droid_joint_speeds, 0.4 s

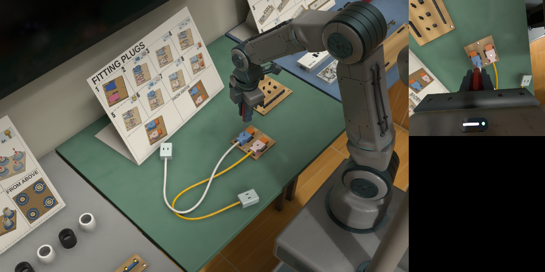R joints -14 13 -18 123 5 45 104, 449 -13 880, -1 0 -100, -93 36 1, 20. Torso joints 412. Base. Camera -127 784 1932, 44 -48 -76, -75 -66 -2

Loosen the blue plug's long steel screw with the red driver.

[-0.19, 0.03, -0.22, 0.01, 0.08, -0.03, 1.36, 0.87, 0.000, 0.000, 0.000, 0.000]
